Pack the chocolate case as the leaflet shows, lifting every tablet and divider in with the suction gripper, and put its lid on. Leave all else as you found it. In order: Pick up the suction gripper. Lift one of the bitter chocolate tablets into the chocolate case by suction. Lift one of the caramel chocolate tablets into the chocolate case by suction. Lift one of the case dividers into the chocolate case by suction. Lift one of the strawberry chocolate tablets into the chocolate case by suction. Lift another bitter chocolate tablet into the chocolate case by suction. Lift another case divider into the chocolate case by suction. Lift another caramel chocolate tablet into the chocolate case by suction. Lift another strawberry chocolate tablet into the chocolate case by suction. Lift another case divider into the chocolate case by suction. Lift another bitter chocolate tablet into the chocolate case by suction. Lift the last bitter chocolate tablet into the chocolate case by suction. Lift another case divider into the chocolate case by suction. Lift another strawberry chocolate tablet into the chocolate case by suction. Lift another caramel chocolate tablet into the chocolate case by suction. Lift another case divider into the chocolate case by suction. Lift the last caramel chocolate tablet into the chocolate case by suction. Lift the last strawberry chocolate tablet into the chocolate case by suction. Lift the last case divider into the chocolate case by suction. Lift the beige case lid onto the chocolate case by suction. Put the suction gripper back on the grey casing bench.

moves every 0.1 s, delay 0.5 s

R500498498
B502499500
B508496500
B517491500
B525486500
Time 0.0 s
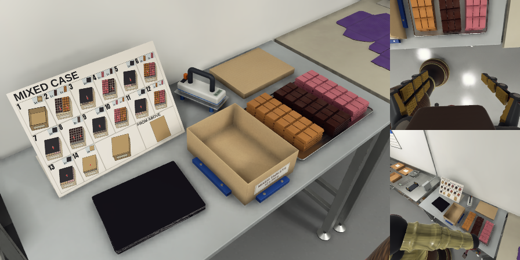C543 R641640423500600500580500560132e626493353

B532483500
B537480500
B541479500
B542478500
B542478500
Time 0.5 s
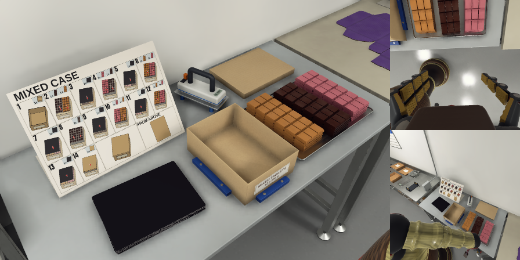C543 R640639429500600501580500560132e625494360

B539479500
R500498498 B534482501
B527486501
B519490500
B511495500
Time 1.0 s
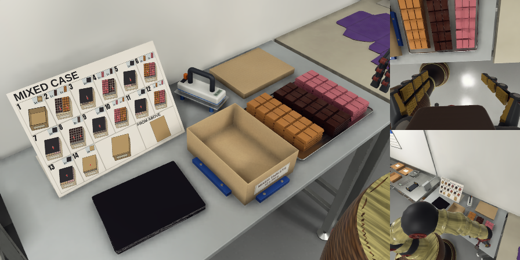C543 R637640450500600500580500560132e622494378

hold
hold
hold
hold
hold
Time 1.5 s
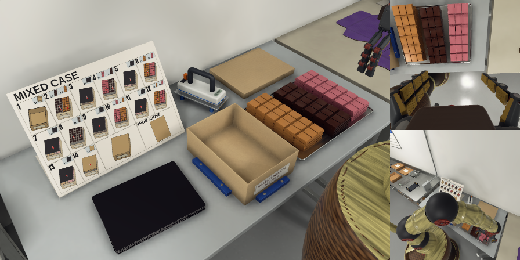C543 R634640466500600500580500560132e619493395

hold
hold
hold
R492494500500500500460
R483490503500499500460
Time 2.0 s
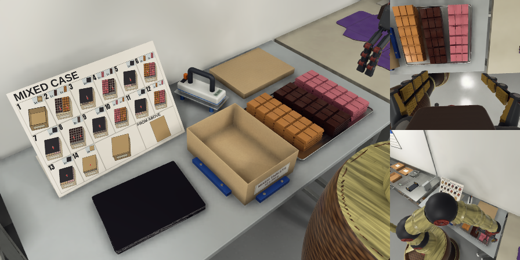C543 R634640466500600500580500560132e618494396

R467490507500498500460
R454494509500496500500
R446498510500495500460
R445500511500495500460
R446502511500496501460
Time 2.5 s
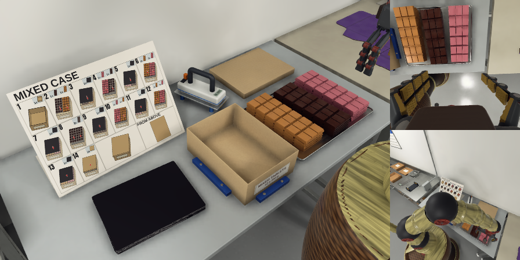C543 R631638467500600500580500561132e617493395

R446502511501496501460
R445501511501495501460
R445501510500495501465
R444501511500495501500
R445503511500495501500
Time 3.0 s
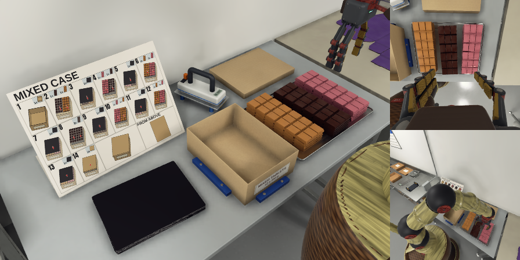C543 R605638472501600500575499566094e606494399

R445502512501495501500
R445502511500495501500
R445501511500495501500
R445502511501495501500
R445502511501496501500
